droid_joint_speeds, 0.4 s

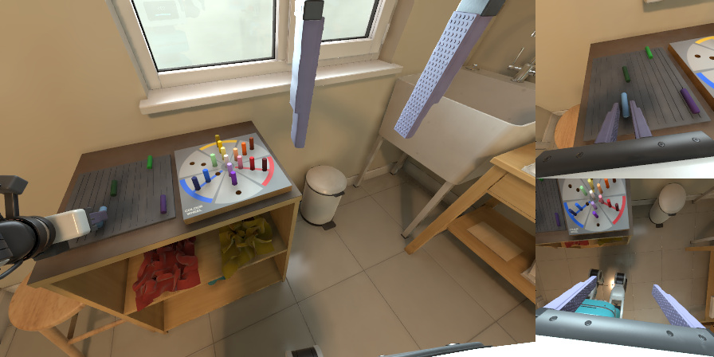R joints 148 35 -108 102 -42 98 -117, 342 -147 324, 0 0 -100, 0 -100 0, 128. L joints 86 83 -104 132 -149 61 -100, 484 372 38, 69 15 -71, 21 -98 0, 24. Torso joints 260. Base. Camera 150 -12 451, 70 -10 -71, -15 -99 0

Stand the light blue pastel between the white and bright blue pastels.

[0.00, 0.00, 0.00, 0.00, 0.00, 0.00, 0.00, 0.00, -0.04, -0.01, -0.02, -0.03, -0.05, -0.05, 0.01, 0.92, 0.000, 0.000, 0.000, 0.000]
